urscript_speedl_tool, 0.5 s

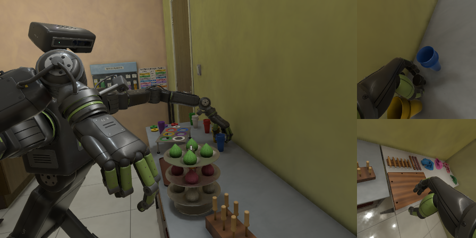R -90 207 322, 0 100 1, 84 0 -55, 43, tips 15 17 125, 24 76 125, 6 76 125, -10 40 66, -22 39 59. L 212 440 1171, 1 100 0, -84 0 54, 46, tips 15 -16 124, 24 -78 125, 7 -78 126, -10 -41 66, -22 -39 60. Base. Camera 479, -2 25 97, 100 7 0

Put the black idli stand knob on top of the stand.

speedl(in_tool([0.000, 0.000, 0.000, 0.00, 0.00, 0.00]), a=5) # right
rq_move(139) # right
set_thumb([0.000, 0.000, 0.000]) # right
set_index([0.000, 0.000, 0.000]) # right
set_middle([0.000, 0.000, 0.000]) # right
set_ring([0.000, 0.000, 0.000]) # right
set_little([0.000, 0.000, 0.000]) # right
speedl(in_tool([0.000, 0.001, 0.002, 0.00, 0.00, 0.00]), a=5) # left
rq_move(168) # left
set_thumb([0.000, -0.015, 0.000]) # left
set_index([0.000, 0.015, 0.000]) # left
set_middle([0.000, 0.018, 0.000]) # left
set_ring([0.000, 0.000, 0.000]) # left
set_little([0.000, 0.000, 0.000]) # left
set_base([0.000, 0.000, 0.000])
